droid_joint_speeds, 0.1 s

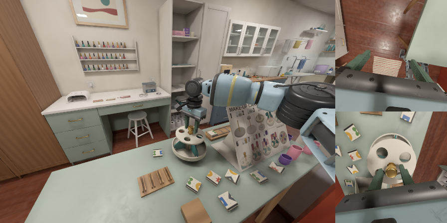R joints 143 42 -111 77 107 -88 103, 599 -314 154, 0 0 -100, 94 33 0, 44. L joints 138 91 -87 127 -78 107 -142, 344 429 169, 1 0 -100, 0 -100 0, 110. Torso joints 362. Base. Camera 215 -34 474, 83 -33 -44, -37 -93 0

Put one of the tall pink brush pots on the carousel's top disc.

[0.09, -0.02, 0.06, -0.05, 0.04, -0.14, -0.01, 0.60, 0.00, 0.01, 0.00, 0.00, 0.00, 0.00, -0.01, 0.00, 0.000, 0.000, 0.000, 0.00]
